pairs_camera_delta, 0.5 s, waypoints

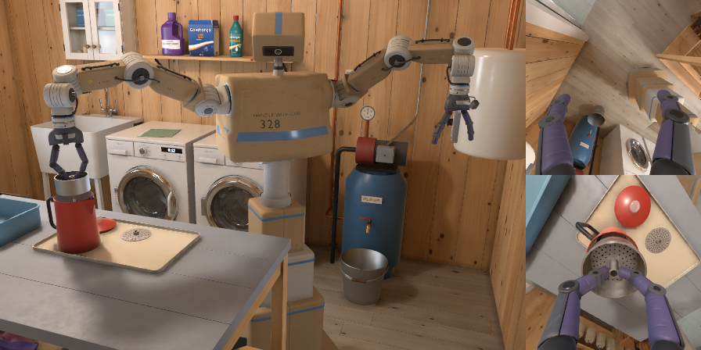R -560 2 1392, 1 95 31, 94 -11 33, 10, tips 0 -13 146, 0 14 146. L 631 -122 1578, 0 95 30, -94 10 -33, 126, tips 0 75 146, 0 -74 147. Camera 649, 1 -95 -30

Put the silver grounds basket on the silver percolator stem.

R: position x=+1 y=+34 z=+11 rotation rx=-0.5 ry=-0.4 rz=+1.4 grip=-10 thumb thumb_x=+0 thumb_y=+10 thumb_z=-5 index index_x=+0 index_y=-16 index_z=-7 | L: position x=+1 y=+1 z=+0 rotation rx=+0.0 ry=-0.1 rz=+0.1
